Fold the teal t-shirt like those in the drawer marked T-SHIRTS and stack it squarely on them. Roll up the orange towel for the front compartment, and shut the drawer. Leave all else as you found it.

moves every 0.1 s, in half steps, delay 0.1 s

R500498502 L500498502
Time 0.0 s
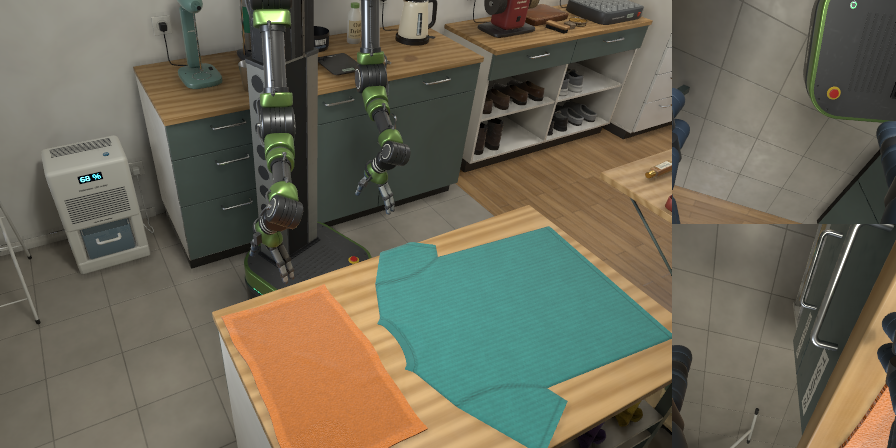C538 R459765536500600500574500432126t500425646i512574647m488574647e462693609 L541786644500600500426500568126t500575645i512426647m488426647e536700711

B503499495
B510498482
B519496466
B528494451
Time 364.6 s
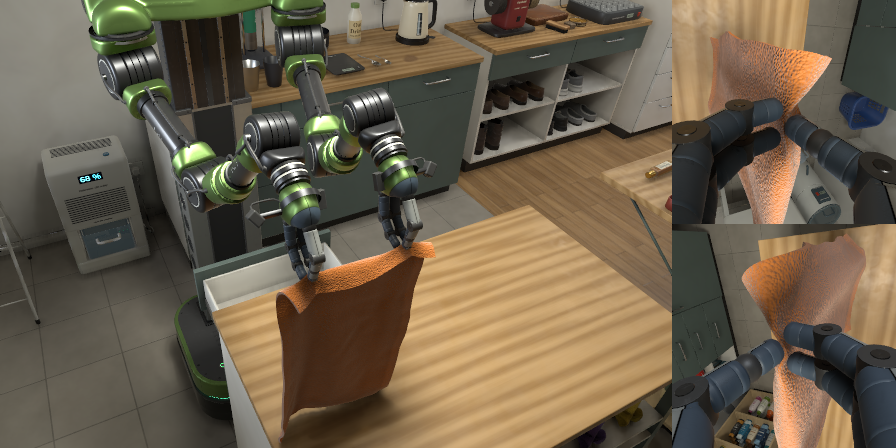C538 R493656412517593466458538582000t500491643i512509645m488509645e435668496 L534656433517592466541462417001t500509644i512491645m488491645e500668530

R513508475 L512508477
R505512491 L505512491
R499518502 L500518500
R495524509 L496524507
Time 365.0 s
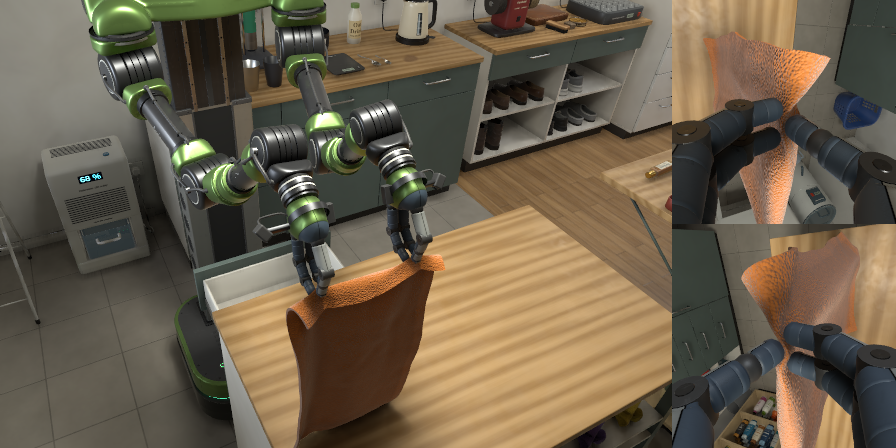C538 R496658406518592464458540582000t500491643i512509645m488509645e436666495 L537658427518592464541460418001t500509644i512491645m488491645e501666529

R494526512 L494526512
R491520518 L491522518
R487518525502500501500 L487518525502500501500
R484512532 L484512532
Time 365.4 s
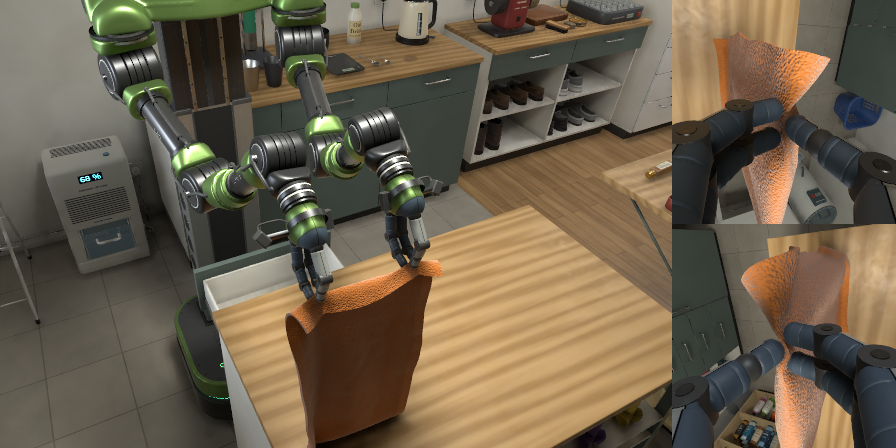C538 R496662408518592464458540582000t500491643i512509645m488509645e435670497 L536662429518591464541459418001t500509644i512491645m488491645e501670530

R481510537504500502500 L481510537504500502500
R479510541504500502500 L479510541504500502500
R478512543505500503500 L478514543
R478518543 L478518543504500502500
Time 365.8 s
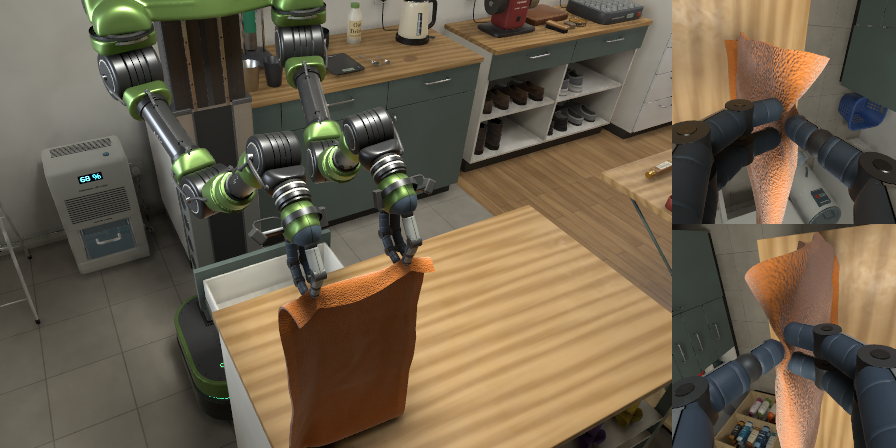C538 R493665413517592465458539582000t500491643i512509645m488509645e434675499 L534664434517592465541461418001t500509644i512491645m488491645e499675532

R478524543504500502500 L479524545504500502500
R477532545504500502500 L479532545505500503500
R476538546504500502500 L478538547
R475542548504500502500 L476544546505500503500
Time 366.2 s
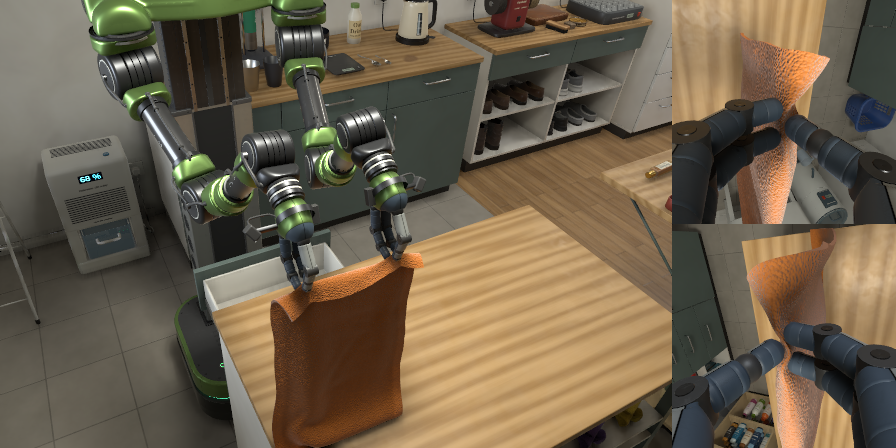C538 R489669420517593467458537583000t500491643i512509645m488509645e432682502 L530668441516593467542463417001t500509644i512491645m488491645e498682536

R475546548505500503500 L475544548
R475546548505500503500 L475546548505500503500
R475546548505500503500 L475546548505500503500
R474548550505500503500 L475548548505500503500
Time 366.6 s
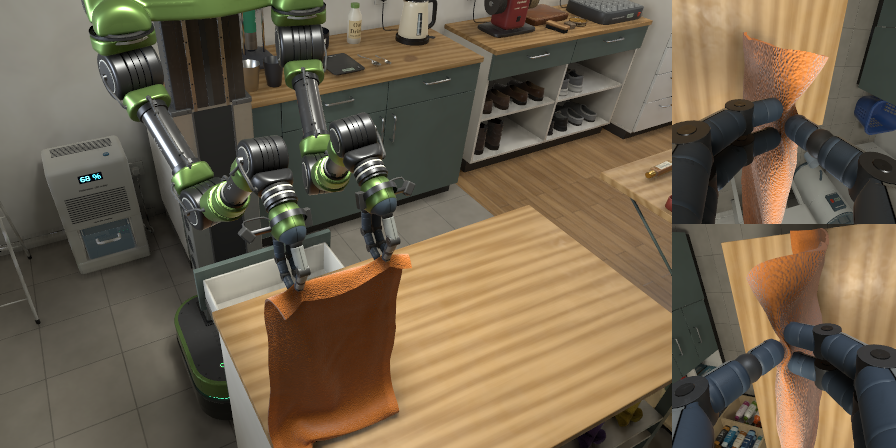C538 R485676428516594470457534584000t500491643i512509645m488509645e429690507 L526676449515594469542465416001t500509644i512491645m488491645e496690541

R474548550505500503500 L475550548505500503500
R474550550505500503500 L475550548505500503500
R474550550507500504500 L474552550505500503500
R475552548 L474552550505500503500
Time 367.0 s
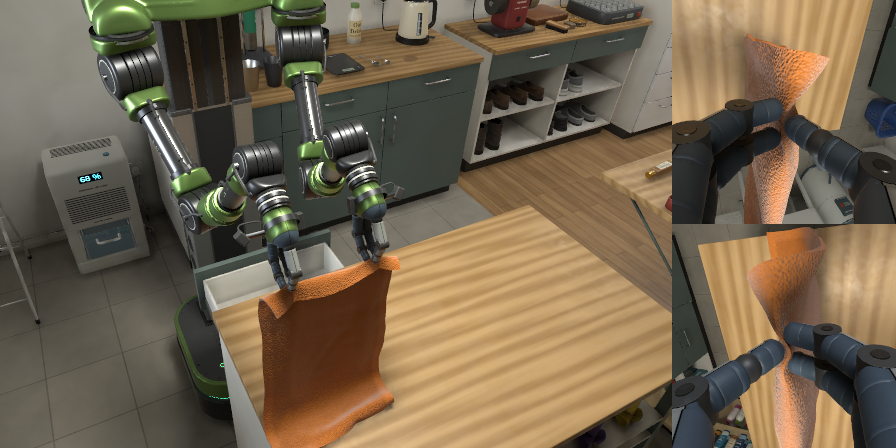C538 R481685436514595472457531585000t500491643i512509645m488509645e426698512 L522684456514595472542468415001t500509643i512491645m488491645e493698547

R474552550505500503500 L476552551505500503500
R474554550505500503500 L476552551507500504500
R474554550507500504500 L476554551
R474554550507500504500 L474556550507500504500
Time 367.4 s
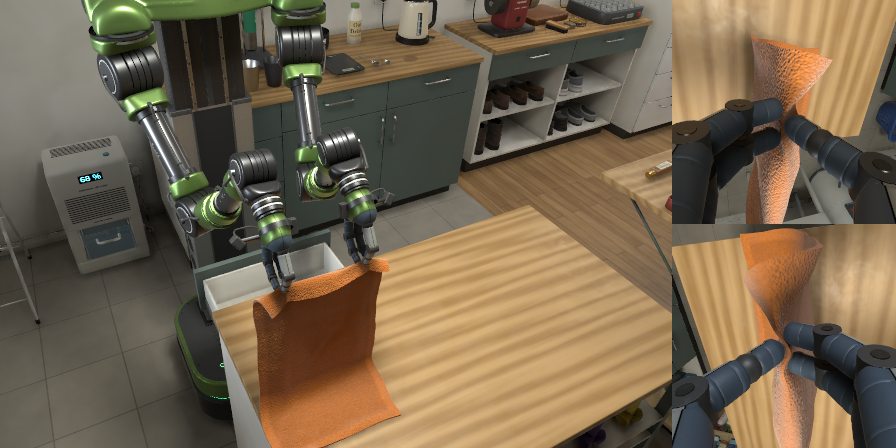C538 R477694444513596475456528586000t500491643i512509645m488509645e421705518 L518693464512596474543472414001t500509643i512491645m488491646e491705554

R474554550507500504500 L474556550
R474554552505500503500 L474556550507500504500
R474556552505500503500 L474556552
R474556552505500503500 L474554552508500502500
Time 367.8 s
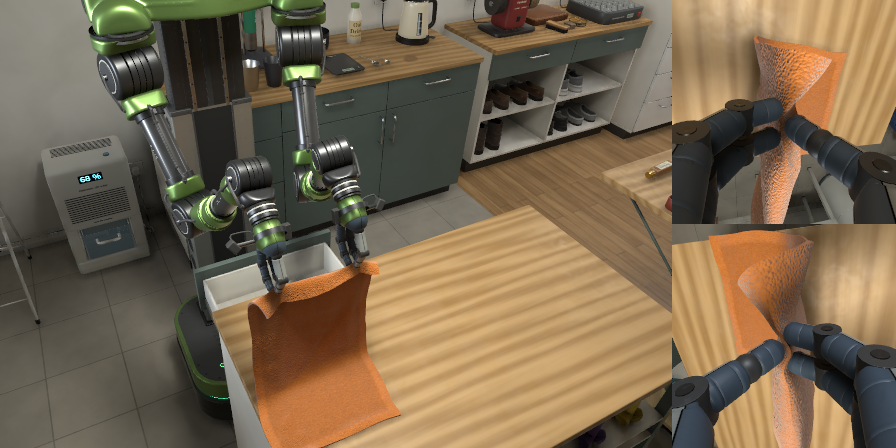C538 R473703452511597479456524587000t500491643i512509645m488509645e416712525 L514703473511597478543475413001t500509643i512490645m488491646e488712562

R474554550505500503500 L474554550
R474554550507500504500 L474554550507500504500
R474554550 L474554550
R474554552507500504500 L474554552507500504500
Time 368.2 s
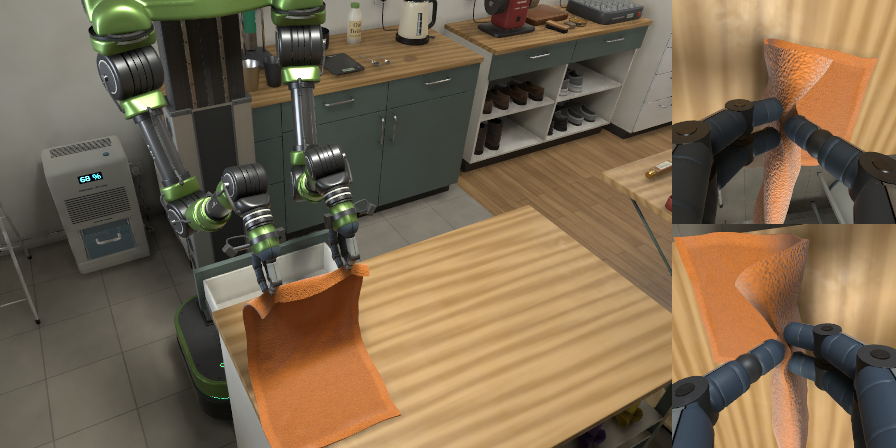C538 R469712460510598482456521587000t500492643i512509645m488509645e410718533 L510712481509598481544479413001t500509643i512490645m488491646e485718571

R474554552507500504500 L474556552507500504500
R473554553507500504500 L474556552507500504500
R473556553504500505500 L475556553505500503500
R473556553505500503500 L475556553505500503500
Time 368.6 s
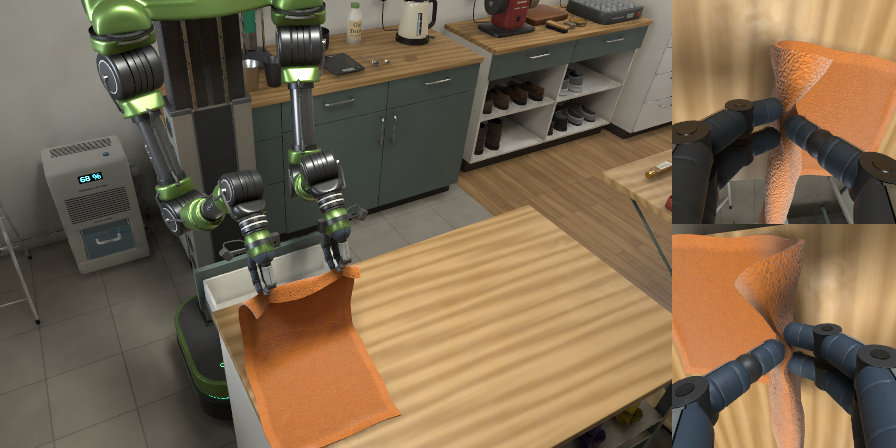C538 R465722469508599486455516588000t500492642i512509645m488509645e404722540 L506722489507599485544483412001t500509643i512490645m488491646e483722581

R474556552505500503500 L474556554505500503500
R474556552507500504500 L474556552507500504500
R474556552507500504500 L474556552507500504500
R474554550507500504500 L474554550507500504500
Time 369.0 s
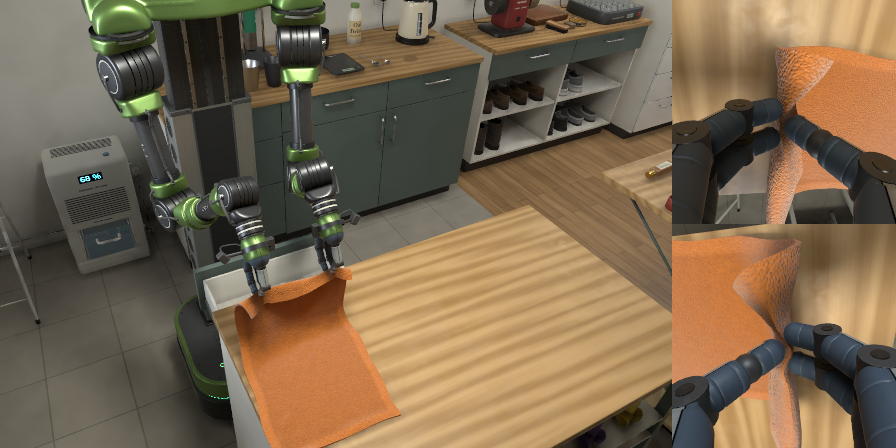C538 R460731477506599489455513588000t500492642i512509645m488509645e396726548 L502731498506599488544487411001t500509643i512490645m488491646e481726592

R474554550507500504500 L474554550507500504500
R475550548505500503500 L475552548505500503500
R476550546505500503500 L476550546505500503500
R477548545505500503500 L477548545505500503500t500495499
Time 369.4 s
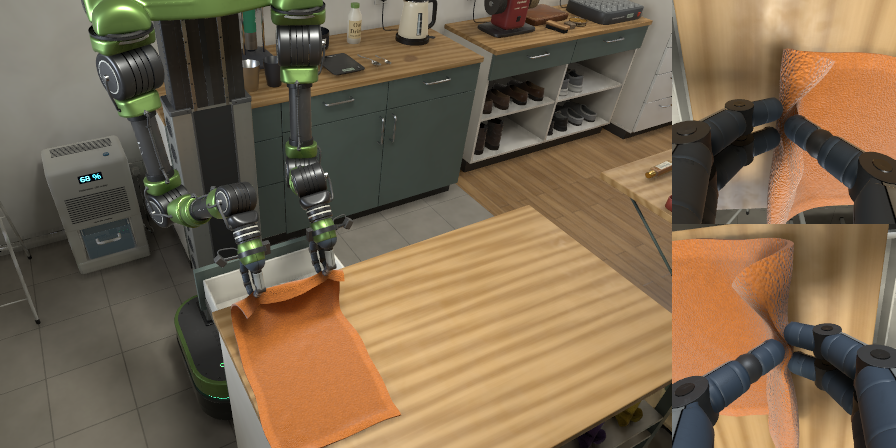C538 R456741485504600492455508589000t500492642i512509645m488509645e389728556 L497741506504600492545491411001t500509643i512490645m488491646e479728602

R477546545505500503500 L478546543505500503500
R478544543505500503500 L480546544505500503500
R478544543505500503500 L481544542505500503500t500495498i500504499m500505498
R479544541505500503500 L479542541505500503500
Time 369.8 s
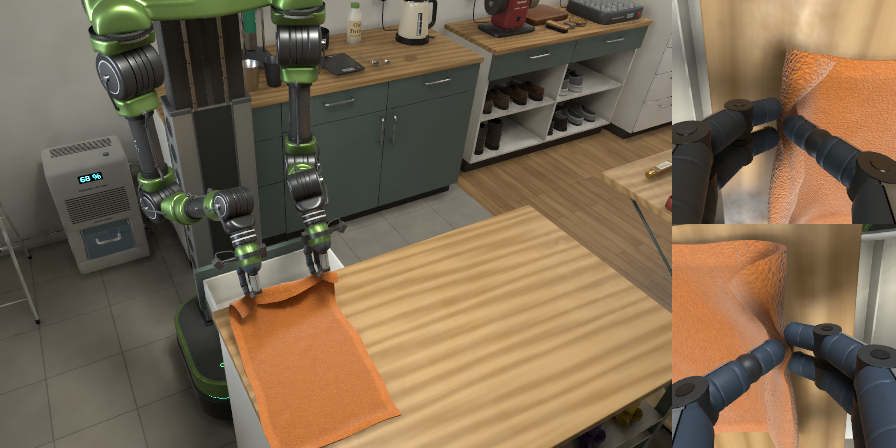C538 R452749493502600495455505589000t500492642i512509645m488509645e383728562 L494749513502600495545494411001t500508644i512490646m488490646e478728611

R480542539505500503500 L480542539505500503500
R481540537505500503500 L480540539505500503500i500505498
R482536536505500503500 L482538536505500503500
R486526527 L487526525
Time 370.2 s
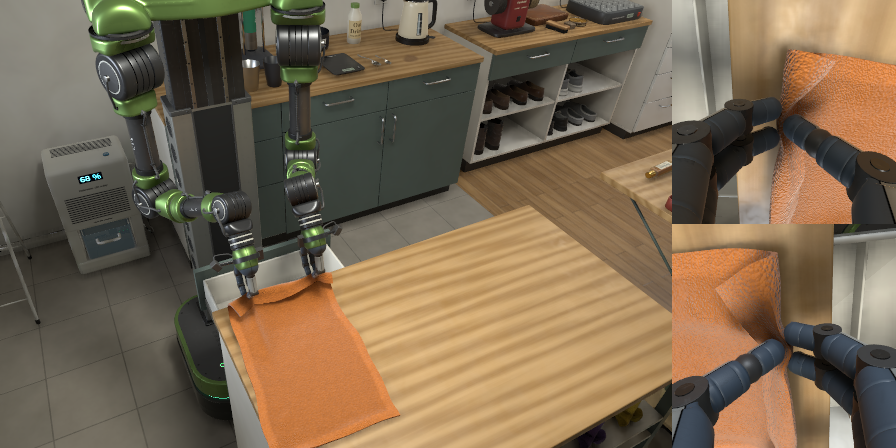C538 R449756499501600498455502589000t500492642i512509645m488509645e377728566 L490756520501600498545498411001t500508644i512490646m488490646e478728618

R493514514
hold
L499500502
hold
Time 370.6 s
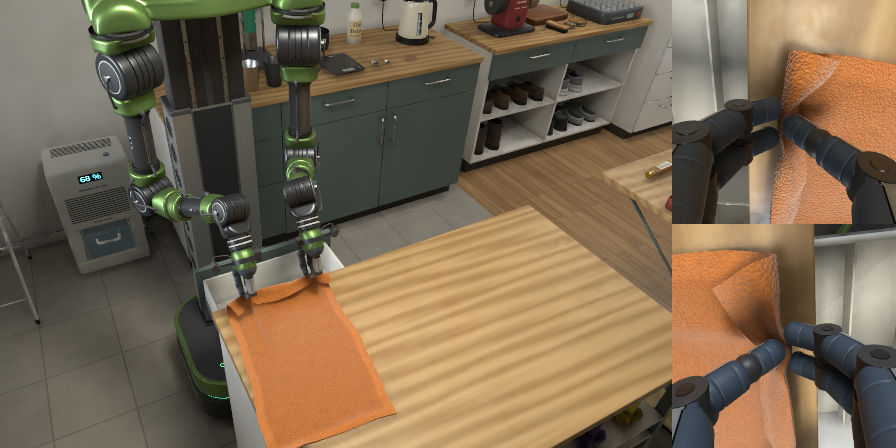C538 R448759502500600500455500589000t500492642i512509645m488509645e374728568 L489760523500600500545500411001t500508644i512490646m488490646e477728621

hold
hold
R495504511498500499500 L495504509498500499500
R491512518495500497500 L491512518495500497500
R488518523493500496500 L488518523493500496500
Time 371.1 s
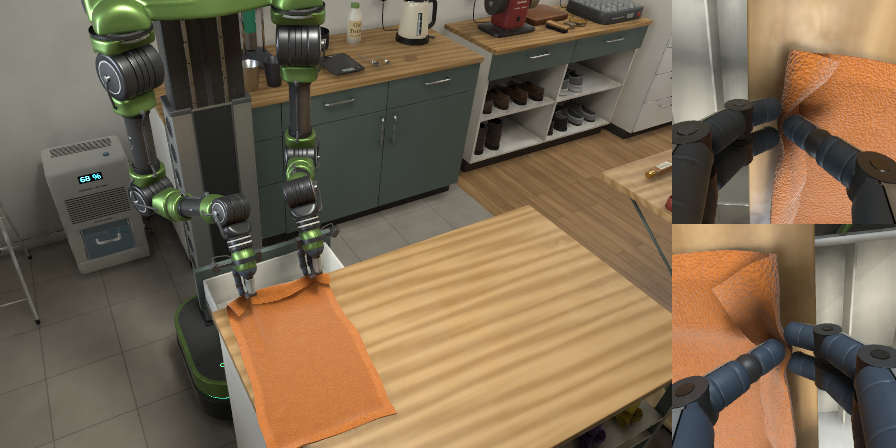C538 R448759502500600500455500589000t500492642i512509645m488509645e374728568 L489760523500600499545499411001t500508644i512490646m488490646e477728622

R487520525491500495500 L486520527491500495500
R487520525491500495500 L487520525491500495500
R487520525493500496500 L487520525491500495500
R488520523493500496500 L490520524493500496500
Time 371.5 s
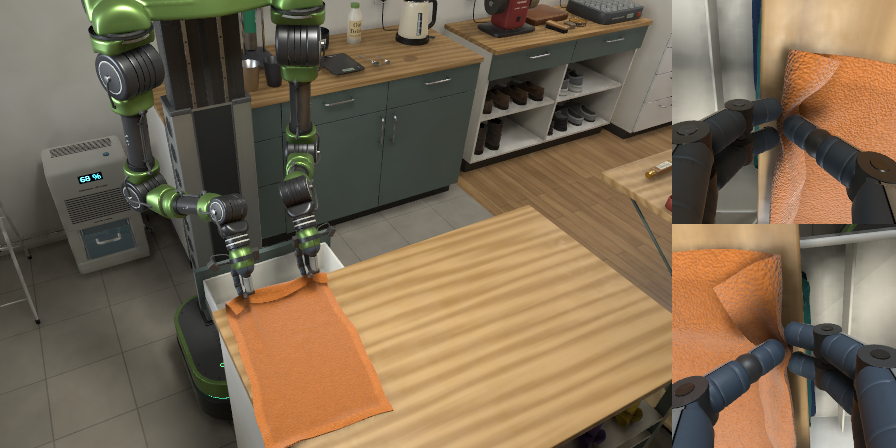C538 R446763506502600495455505589000t500492642i512509645m488509645e368727572 L487763527502600495545494411001t500508644i512490646m488490646e478727629

R489518521493500496500 L489518521493500496500
R491512518 L492514516
R495506511496500498500
hold
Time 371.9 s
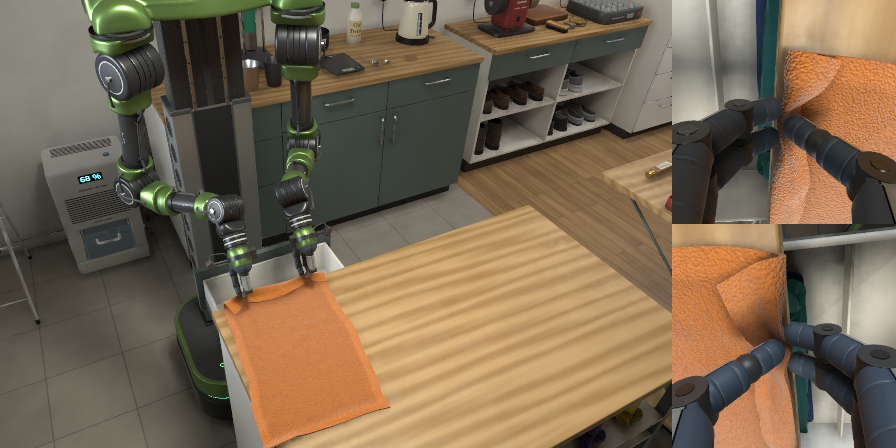C538 R444766509504600492455509589000t500492642i512509645m488509645e362726575 L485766530504599491544490411001t500508644i512490646m488490646e479726636

hold
hold
hold
hold
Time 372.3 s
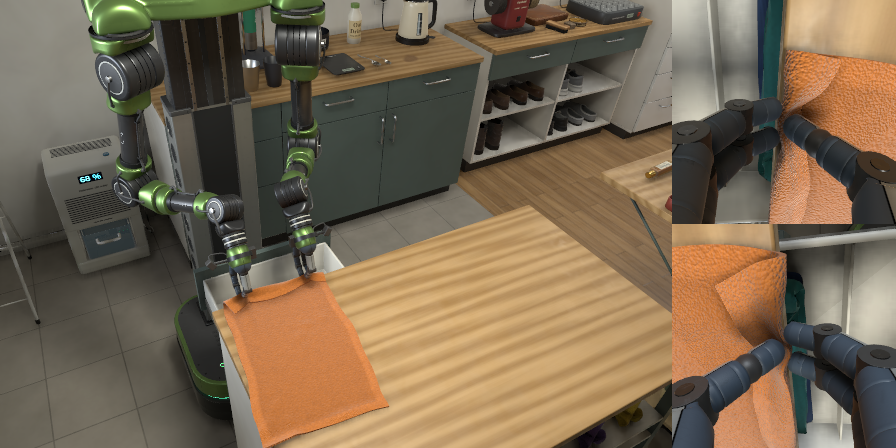C538 R444766510504599491455510589000t500492642i512509645m488509645e361726576 L485767530504599491544490411001t500508644i512490646m488490646e479726636

R500500500
hold
hold
R500500500
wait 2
R502496496512500506500 L502496496511500505500
R505494491523500512500 L505494491523500512500
R508492484534500517500 L508492484534500517500
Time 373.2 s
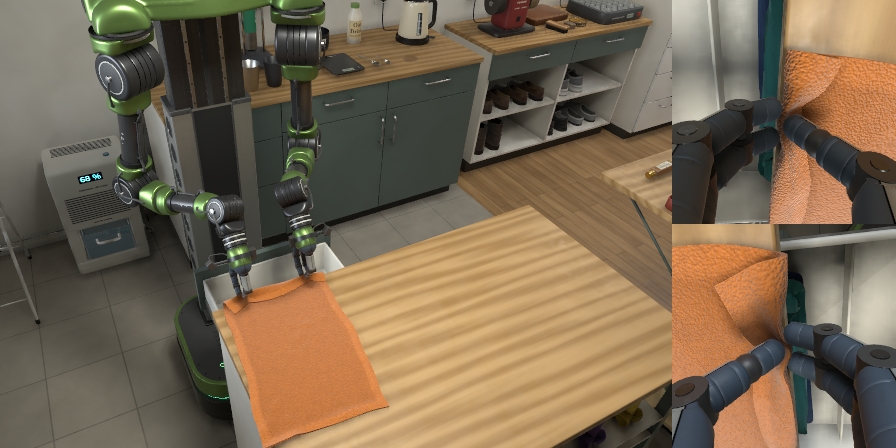C538 R444766509504600492455509589000t500492642i512509645m488509645e362726575 L485766530504600492545491411001t500508644i512490646m488490646e479726635

R509492482537500519500 L509492482537500519500
R510492480537500519500 L510492480537500519500
R509492482537500519500t500502500 L509492482538500517500
R510494480537500519500 L509494482538500517500
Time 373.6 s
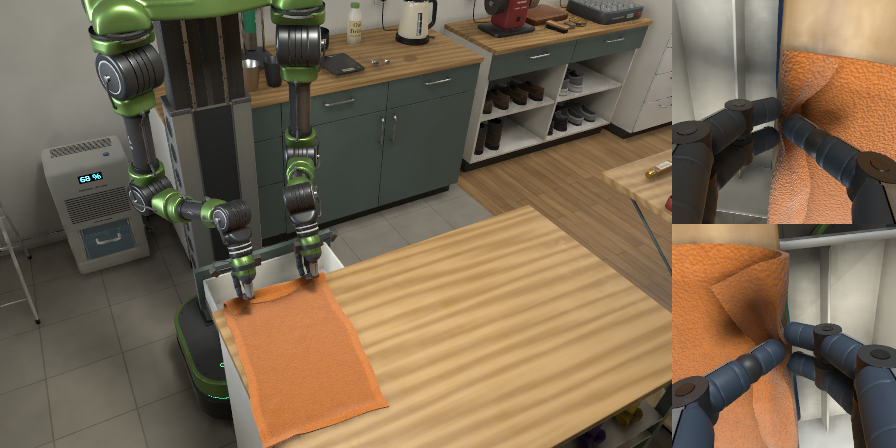C538 R445765507494599512455486588000t500492642i512509645m488509645e375728568 L486766528494599512544513411001t500508644i512490646m488490646e477728621

R510494480537500519500 L510494480537500519500
R511496479537500519500t500502499i500497499 L511496479537500519500
R512496477537500519500t500503499m500497499 L512498477537500519500
R510498476537500519500 L512498477537500519500
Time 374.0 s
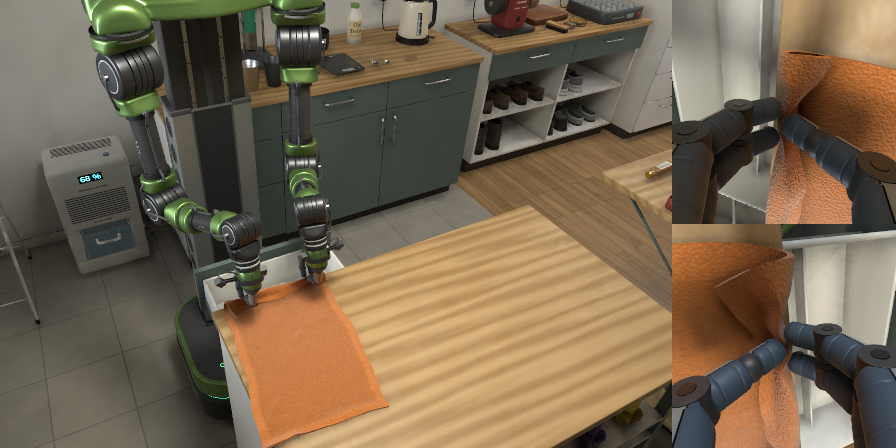C538 R447765504483593533458463583000t500492643i512509645m488509645e388728557 L488765525483593533542537417001t500508643i512490646m488490646e479728604

R510498476537500519500 L512498477537500519500
R510500476536500518500 L512500477536500518500
R512504477534500517500 L512502477534500517500
R511506479534500517500 L512506477534500517500
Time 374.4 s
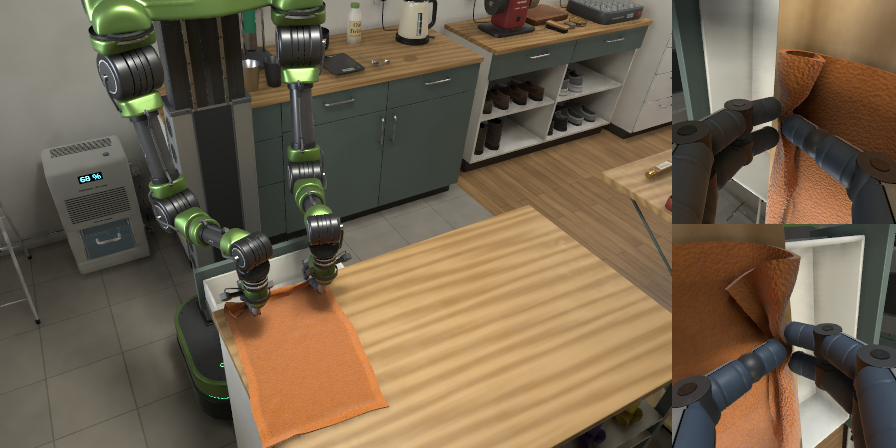C538 R449765500473581552464441572000t500493643i512509645m488509645e398725545 L490765521473581552536558427001t500508643i512490646m488490646e483725589

R511510479534500517500 L511510479534500517500
R511512479534500517500 L511512479534500517500
R510514480530500515500 L510514480530500515500
R506508488521500511500i500496499 L508508488521500511500
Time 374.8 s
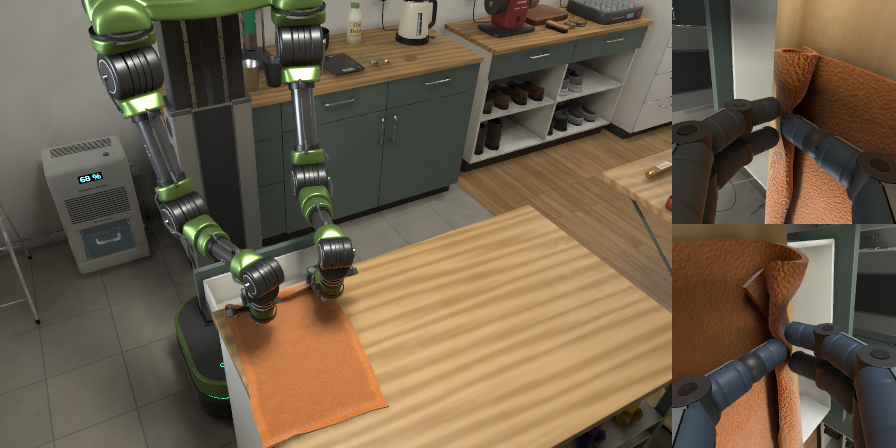C538 R450766497465565567470424558000t500493642i512509645m488510645e407719534 L491766517466566567529575441001t500508643i512489646m488490646e486719575

R503504495 L505504496
Rm500496499
hold
hold
